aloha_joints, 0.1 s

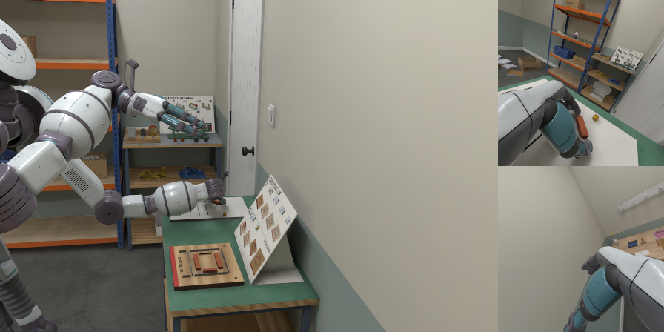R joints 104 54 -61 129 -147 102 -36, 701 -213 1435, 83 35 -43, 39 -92 2, 119, tips 21 -14 152, 30 130 154, 6 130 155. L joints 44 15 13 70 -51 -94 142, 694 689 855, 38 64 -67, 86 -50 0, 42, tips 21 -15 153, 21 -100 155, 9 -54 92. Torso joints 523. Base. Camera 887 -1532 1729, -2 95 -30, 100 3 3
[0.768, 0.262, 0.220, 1.224, -0.885, -1.638, 2.477, 0.35, 0.021, -0.015, 0.153, 0.021, -0.100, 0.155, 0.009, -0.054, 0.092, 1.810, 0.937, -1.060, 2.258, -2.567, 1.779, -0.633, 1.00, 0.021, -0.014, 0.152, 0.030, 0.130, 0.154, 0.006, 0.130, 0.155, 0.523, 0.000, 0.000, 0.000]

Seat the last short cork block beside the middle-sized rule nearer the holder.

[0.767, 0.262, 0.220, 1.224, -0.885, -1.638, 2.478, 0.31, 0.021, -0.019, 0.153, 0.021, -0.096, 0.155, 0.009, -0.055, 0.092, 1.810, 0.936, -1.060, 2.258, -2.567, 1.779, -0.633, 1.00, 0.021, -0.014, 0.152, 0.030, 0.130, 0.154, 0.006, 0.130, 0.155, 0.523, 0.000, 0.000, 0.000]
